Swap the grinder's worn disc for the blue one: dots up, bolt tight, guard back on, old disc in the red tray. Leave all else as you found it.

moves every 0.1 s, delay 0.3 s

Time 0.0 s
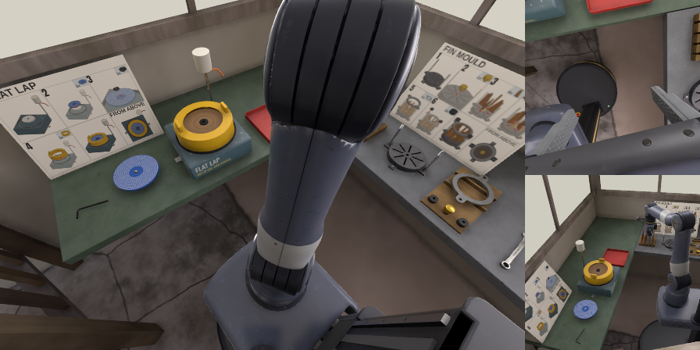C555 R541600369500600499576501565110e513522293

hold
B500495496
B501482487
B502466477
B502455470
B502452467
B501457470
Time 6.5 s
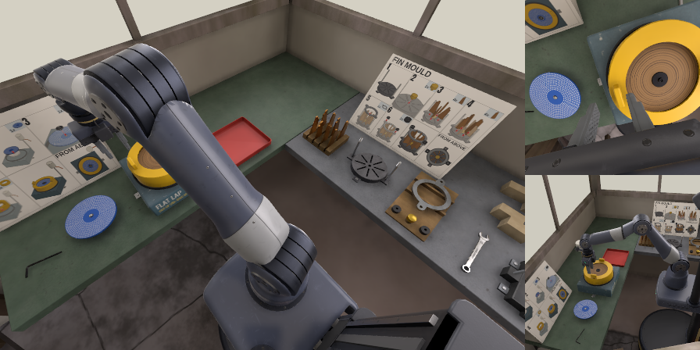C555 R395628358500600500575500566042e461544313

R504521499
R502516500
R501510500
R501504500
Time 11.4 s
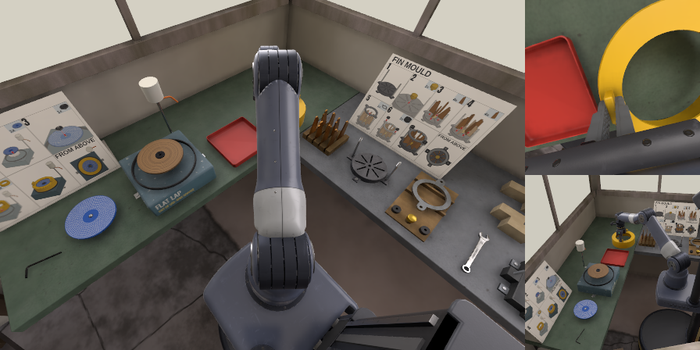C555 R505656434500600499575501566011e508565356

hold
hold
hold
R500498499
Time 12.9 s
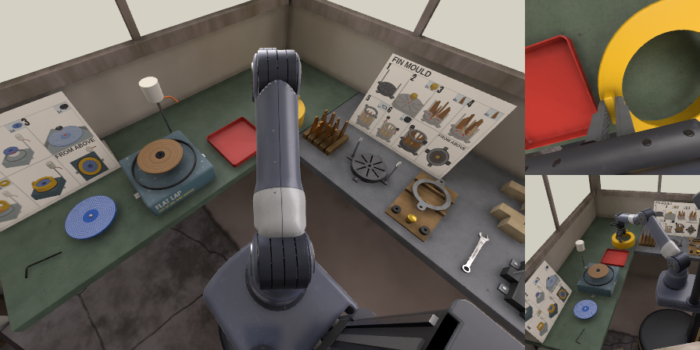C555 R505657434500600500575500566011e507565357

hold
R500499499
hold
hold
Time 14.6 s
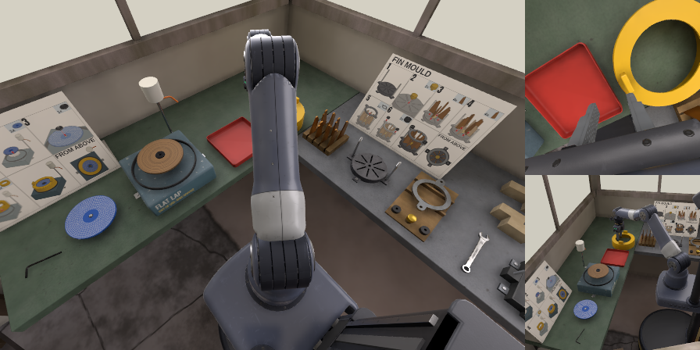C555 R496641428500600500590500543042e503555349

R457496469500538501500
R458496470500538501500
R458496470499538501500
R458496470499538501500
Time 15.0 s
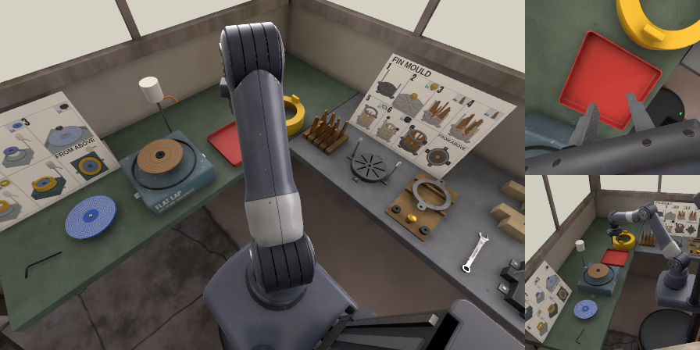C555 R475640413501600501598499479042e493545338

R458496470500538501500
R458496470500538501500
R458496470500539501500
R458496470500539501500
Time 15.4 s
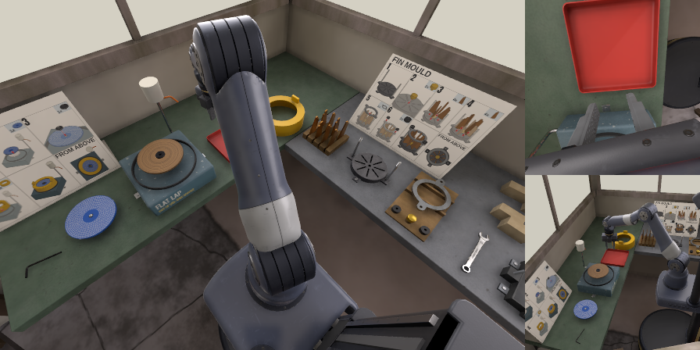C555 R459638402501600500575499434042e487543332

R458496469499538501500
R458496469499538501500
R458496471500538501500
R460497472500536501500
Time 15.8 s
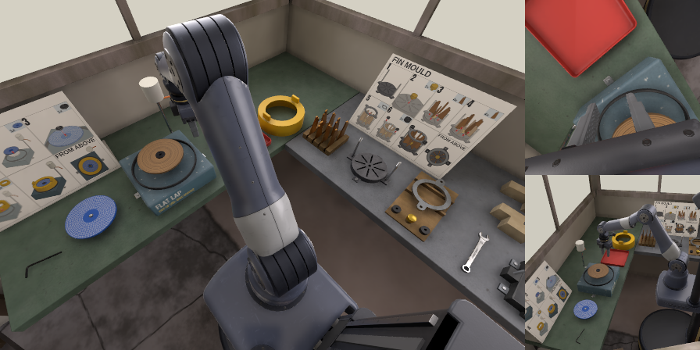C555 R438637387500600500520500402042e478540324

R465501474499532500500
R477509483499523500500
R488515491500513501500
R496514496500505501500
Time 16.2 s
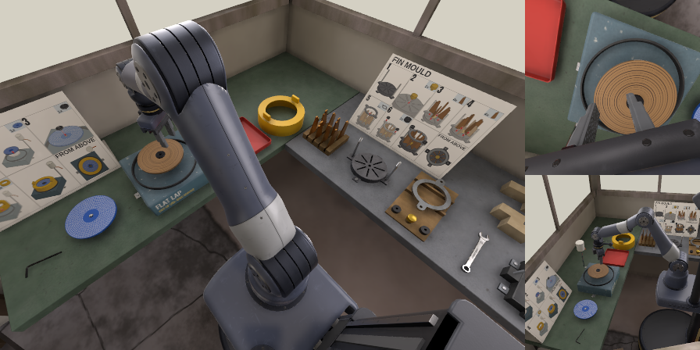C555 R420636375500600500465500406042e471541319

R500510498
R501505500
hold
hold
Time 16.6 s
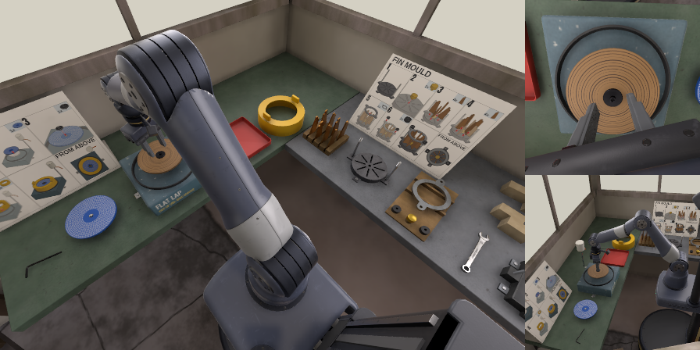C555 R415641371500600500450500414042e468543320

hold
hold
hold
R502500500
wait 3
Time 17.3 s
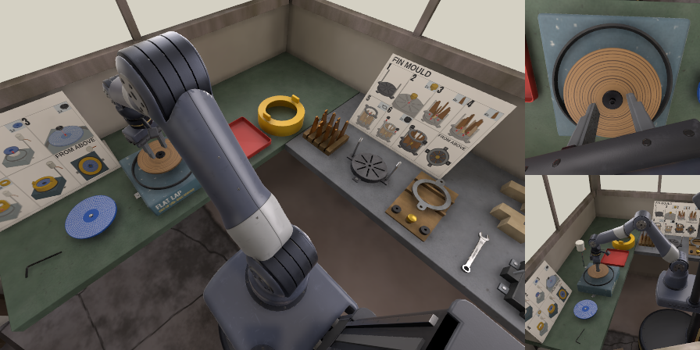C555 R415642371500600500450500414042e468543320

hold
R500500499
R500502499
R500504499
R501505500
R501505500
R501505500
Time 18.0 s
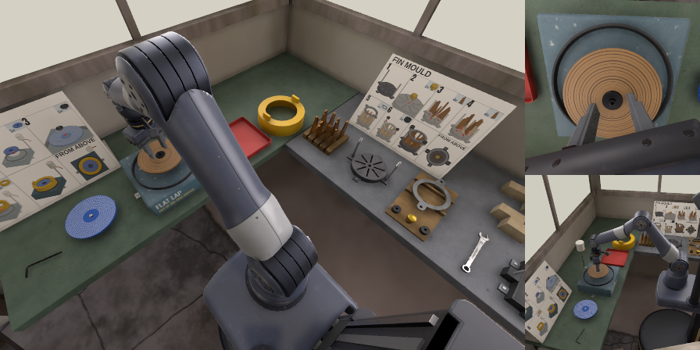C555 R415643371500600500450500414042e468544320

R501505499
R501505499
R501504500
R501499500
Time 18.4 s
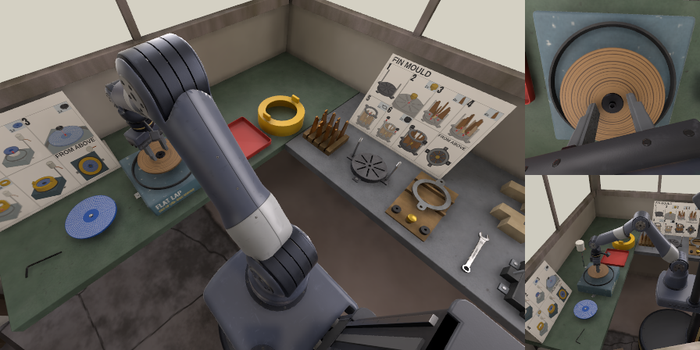C555 R415645371500600500450500414042e467545321

hold
hold
hold
hold
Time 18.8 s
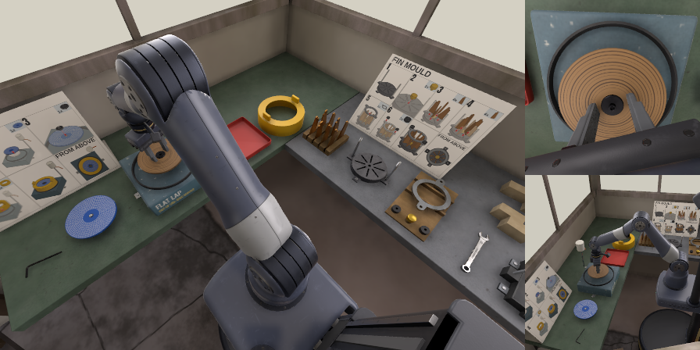C555 R415646371500600500450500414042e466545321

hold
R501499500500500500460
R501499500500500500460
R501499499500500500460
hold
R501499499500498500500
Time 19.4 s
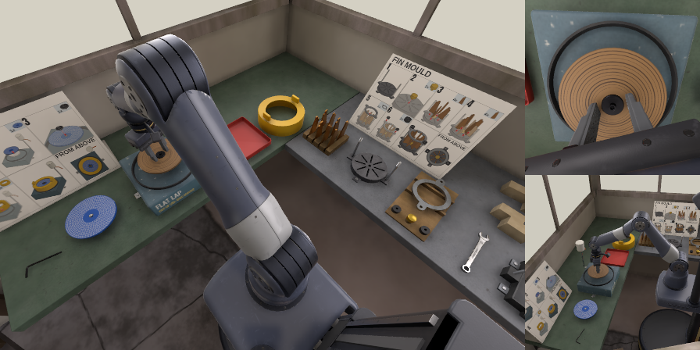C555 R415646371500600500450500414035e467545321

R501499500500489500500
R501499500500479500500
R501499500500474500500
R501499500501473500500
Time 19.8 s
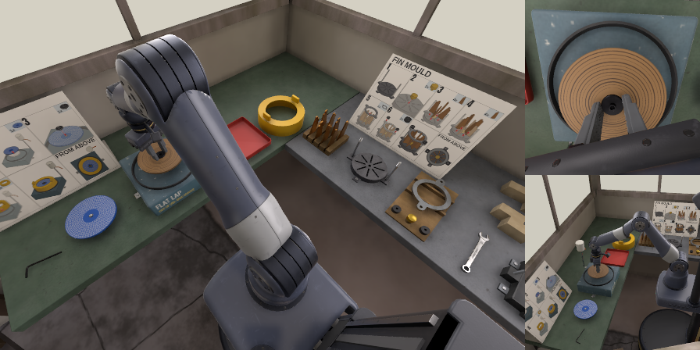C555 R415646371500600500452500412030e467545321

R501500500501473500500
R501500499501472500500
R501499499501463500500
R501499499501453500500
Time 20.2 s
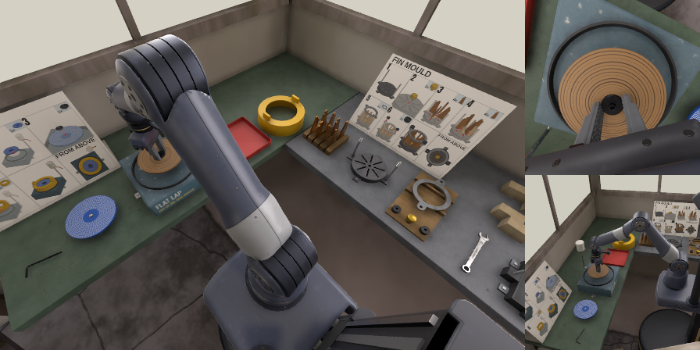C555 R415646371500600500494500400030e466545321

R501499499501448500500
R501499499501447500500
R501499499501448500500
R501499499501447500500
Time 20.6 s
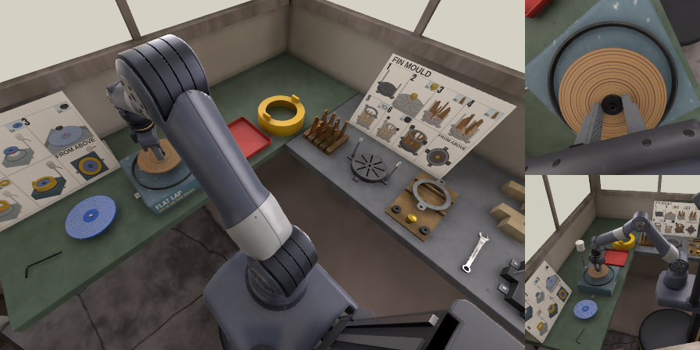C555 R415646371500600500557499418030e467545321

R501499499500448500500
R501499499500447500500
R501499499500447500500
R501499499500448500500
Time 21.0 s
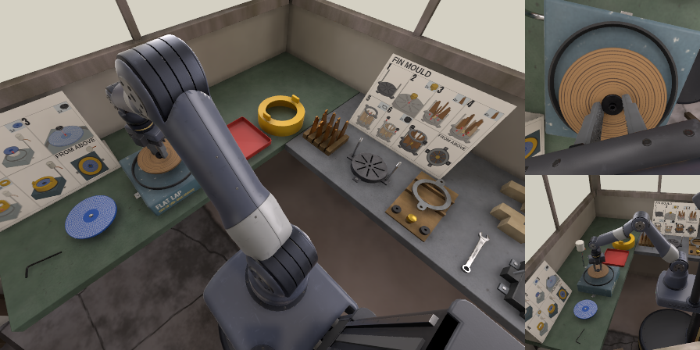C555 R415646371501600500596499473030e466545321

R501499499500448500500
R502499499500447500500
R502499499500447500500
R502499499501448500500
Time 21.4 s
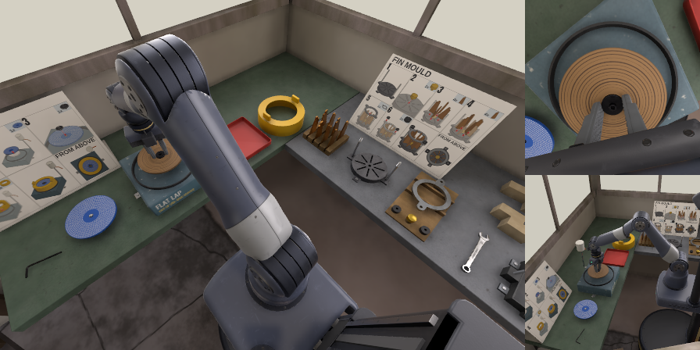C555 R414646371500600500580500559030e467545321

R502499499501447500500
R502499499501447499500
R502499499501448499500
R502499499501448499500
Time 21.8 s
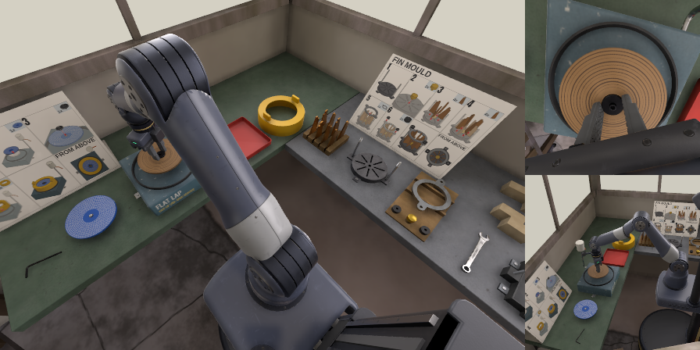C555 R414646371499600500513500599030e467545321

R502499499501447499500
R502499500501448500500
R502499499501447500500
R502499499501448500500
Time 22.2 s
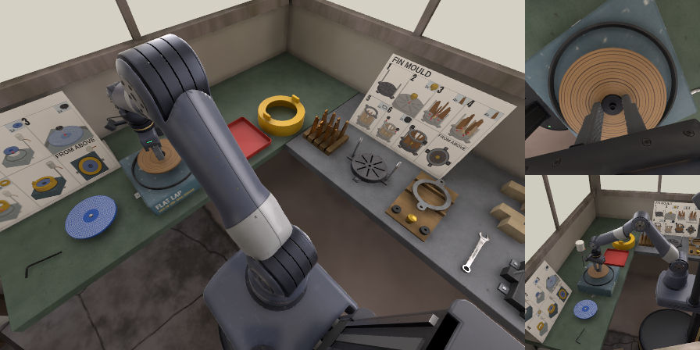C555 R415646371500600499446501584029e467545321

R501499499501447500500
R501499500501448500500
R501499500500448500500
R501499500500451500500
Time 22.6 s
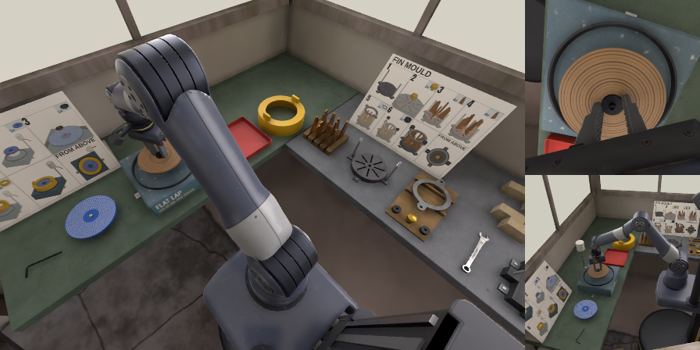C555 R415646371500600500400500509030e467545321

R501499500500469500500
hold
hold
hold
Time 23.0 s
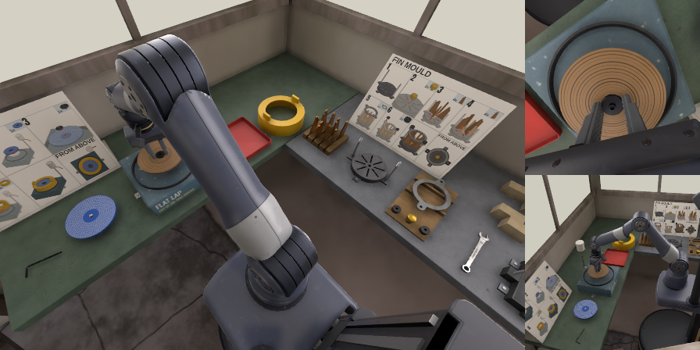C555 R415646371500600500414500449030e467545321

R501499500500499500510
R501499500500499500509
hold
hold
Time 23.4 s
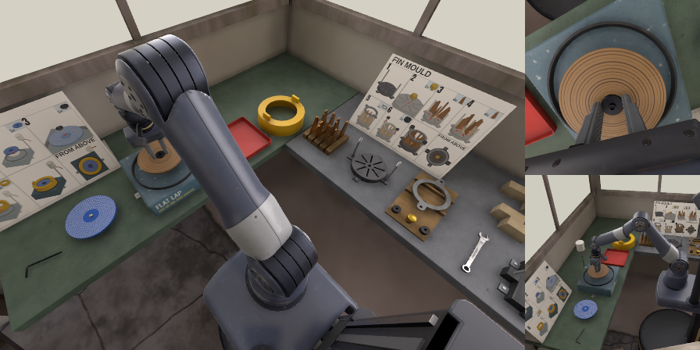C555 R415646371500600499416500446031e467545321

R501500499500514501500
R501500499500538501500
R501499500500553500500
R501499500500557500500
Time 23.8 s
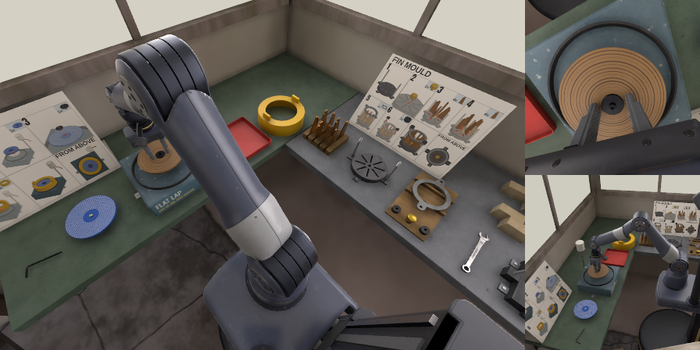C555 R414646371500600499412500452039e467545321

R501499499500559500500
R501499499500559500500
R501499500499560500500
R501499500499559501500
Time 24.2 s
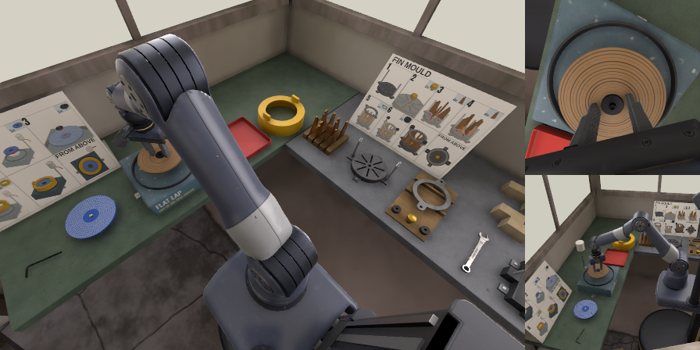C555 R415646371500600500403500523039e467545321

R501499500500559501500
R501499499500558500500
R501500499500558500500
R501500500499559500500
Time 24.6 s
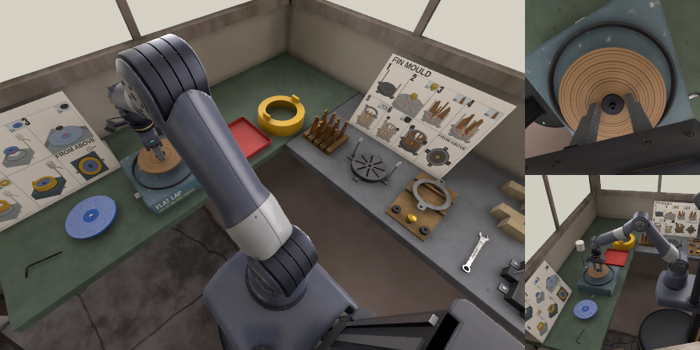C555 R415646371500600500469500595039e467545321

R501499500499559501500
R501499500500558501500
R501499499500559500500
R501499499499559500500
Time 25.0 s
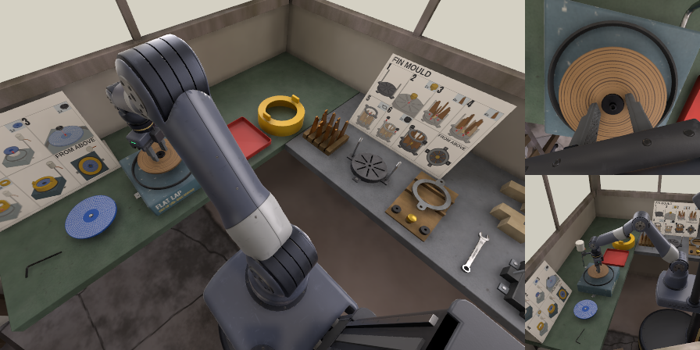C555 R415646371500600500545500589039e467545321

R501499500500558500500
R501499500500558500500
R501499499500559501500
R501500500500559501500
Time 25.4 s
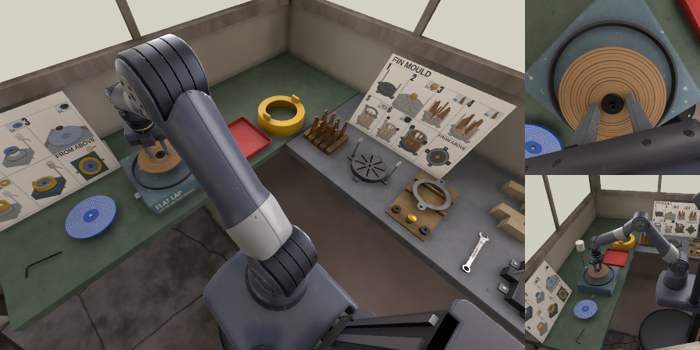C555 R415646371500600500598500521039e467545321

R501499500500559501500
R501499500499559501500
R501499499499558500500
R501500499500558500500
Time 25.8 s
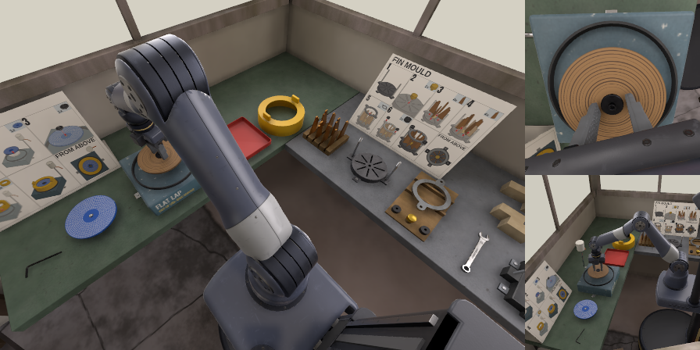C555 R415646371500600500569500428039e467545321

R501499500500559500500
R501499500500559501500
R501499500500546500461
R501499499500521500500
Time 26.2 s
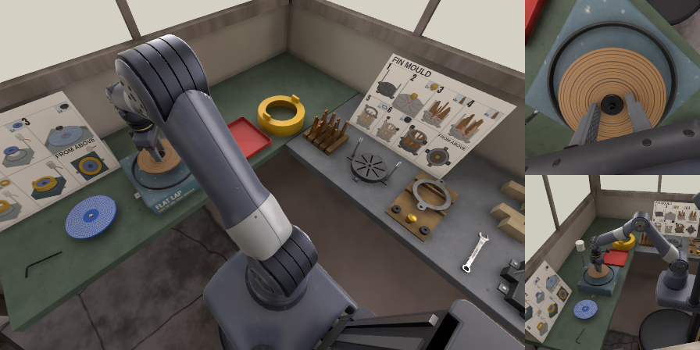C555 R415646371500600500487500401039e467545321

hold
hold
R501500500500486500500
R501499500500462500500
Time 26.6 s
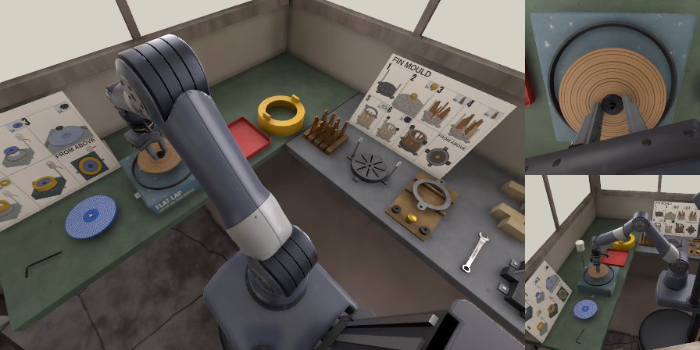C555 R415646371500600500448500415030e467545321

R501499500500447500500
R501500499500442500500
R501500499501442500500
R501499499501442500500
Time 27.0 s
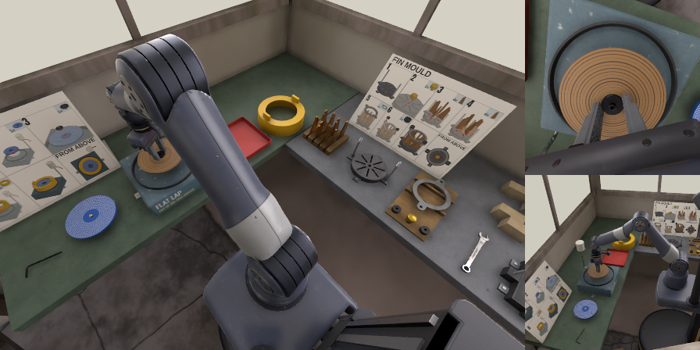C555 R415646371500600500483500401030e467545321

R501499499501440500500
R501499499501440500500
R501499499501441500500
R501499499500441500500
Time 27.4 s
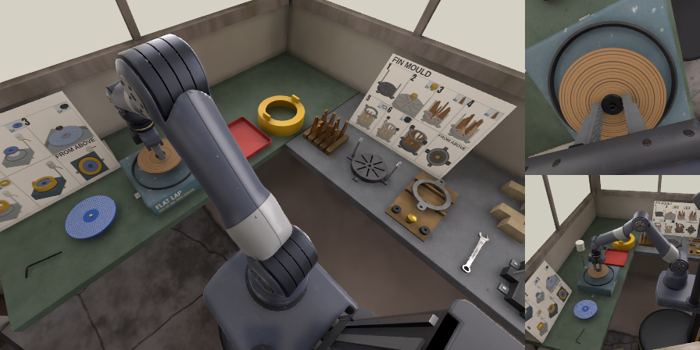C555 R415646371500600500574500433030e467545321

R501499499500442500500
R501499499500442500500
R501499499500441500500
R501499499501441499500
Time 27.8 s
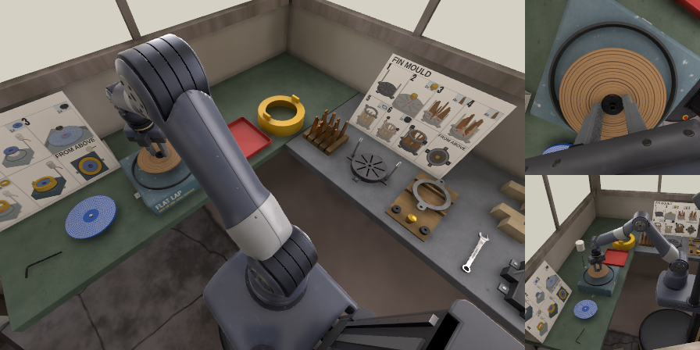C555 R415646371500600500600500505030e467545321

R501499499501440499500
R501499499501441499500
R501499499501441499500
R501499499501441500500
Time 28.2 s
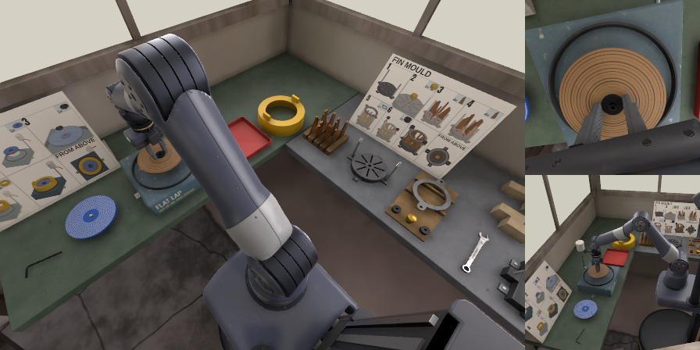C555 R414646371500600500559500581030e467545321

R501499499501440500500
R501499499501441500500
R501499500501440500500
R501499500501440500500
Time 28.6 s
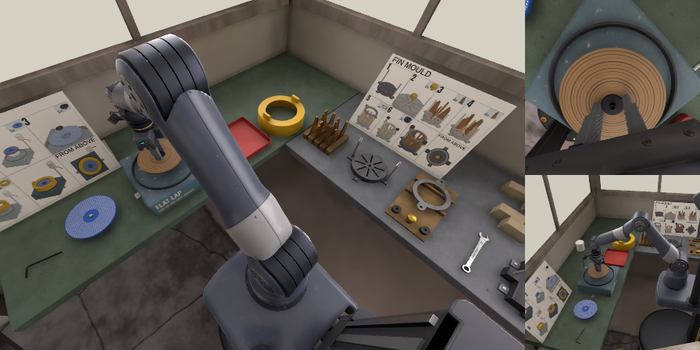C555 R414646371500600499462501593030e467545321

R501499500501441500500
R501499500501441500500
R501499500501441500500
R501499500501442500500
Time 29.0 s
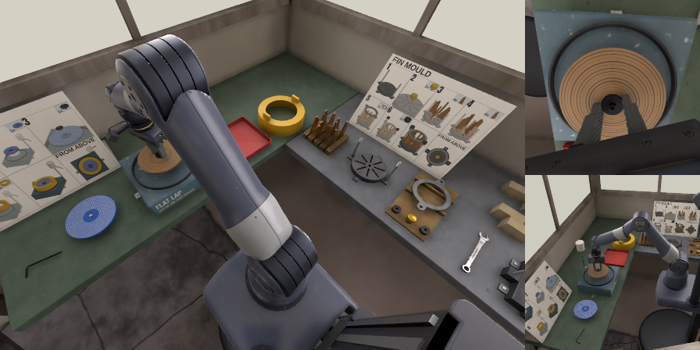C555 R414646371500600499408501538030e467545321

R501499500500454500500
R501500500500479500500
hold
hold
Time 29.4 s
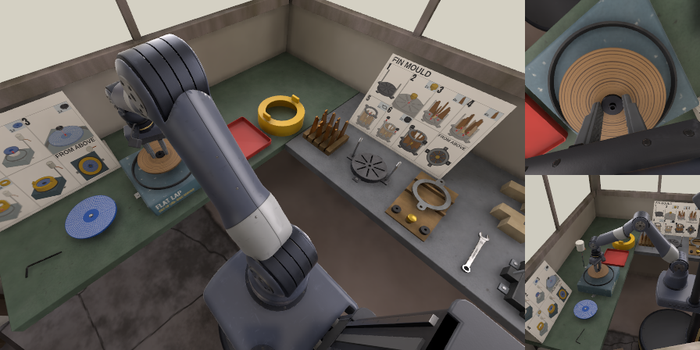C555 R415646371500600500414500449030e467545321

R501500500500500500510
R501500500500500500509
hold
R501499499
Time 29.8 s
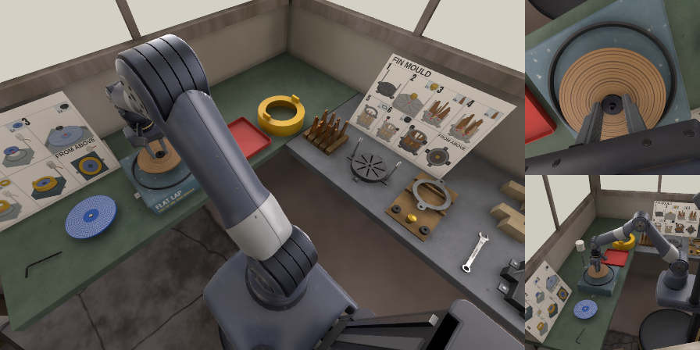C555 R415646371500600500417500445030e467545321

R501499499500504500500
R501499499500525501500
R501499500500547501500
R501499500500557500500
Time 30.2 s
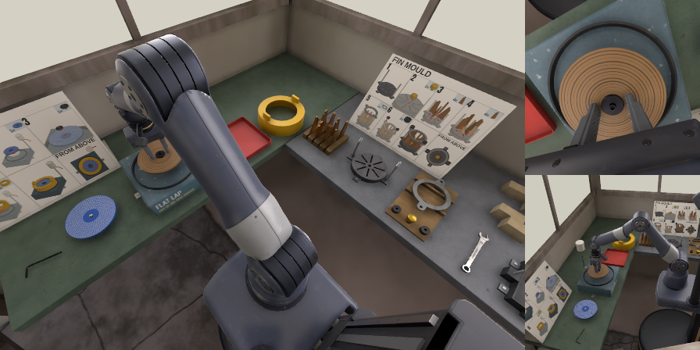C555 R415646371500600500416500446039e467545321

R501499500500559500500
R501499499500559500500
R501499499499559501500
R500499500499558501500
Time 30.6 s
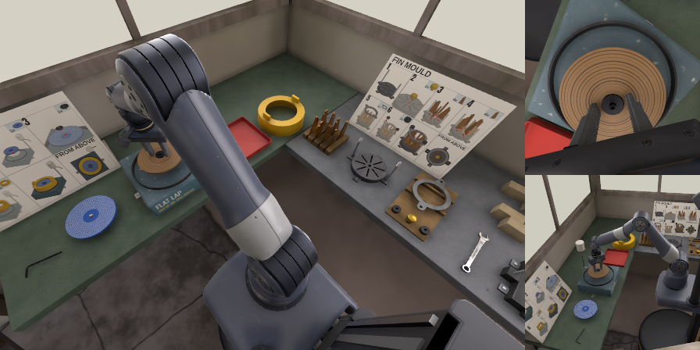C555 R415646371500600500403500523039e467545321

R501499500500558500500
R501500500500559500500
R501499499500558500500
R501499500499559500500
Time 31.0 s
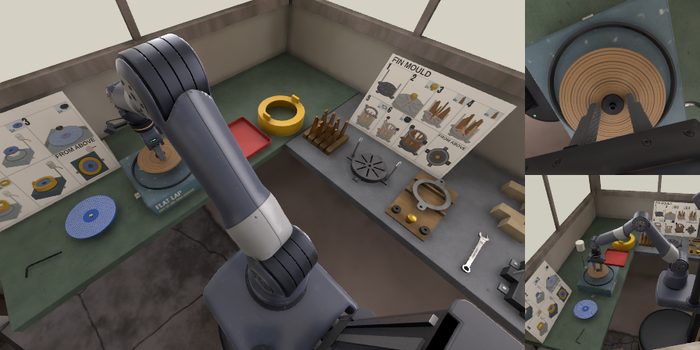C555 R414646371500600500458500591039e467545321

R501499500499560501500
R501500500500559501500
R501499499500559500500
R501499499500558500500
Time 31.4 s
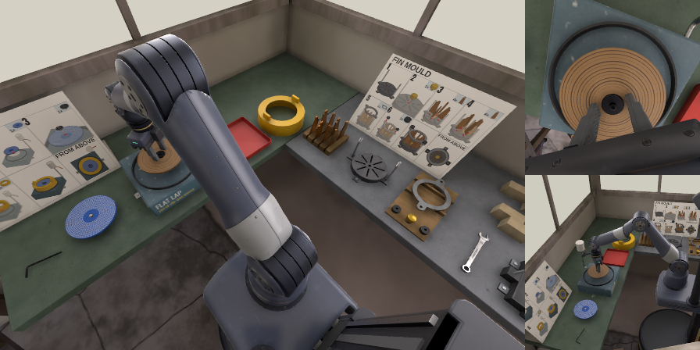C555 R414646371500600500545500589039e467545321

R501499500500558501500
R501499500499559501500
R501499500499558501500
R501500499500559500500
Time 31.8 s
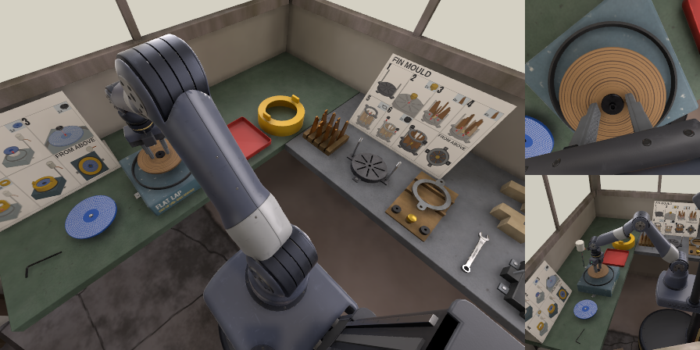C555 R415646371500600500595499531039e467545321

R501500499500560500500
R501499499500558500500
R501499500500558501500
R501499500500559501500
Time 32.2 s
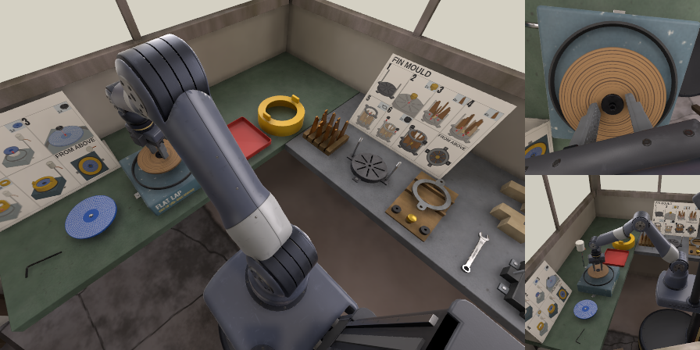C555 R414646371500600500583500445039e467545321

R501499500499559501500
R501499499499559500500
R501500499500555500461
R501500500500535500500
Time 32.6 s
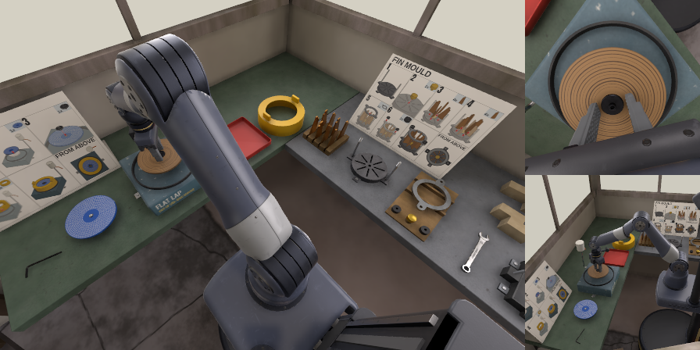C555 R414646371500600500510500400039e467545321

R501499500
hold
R501499499500496500500
R501499499501475500500
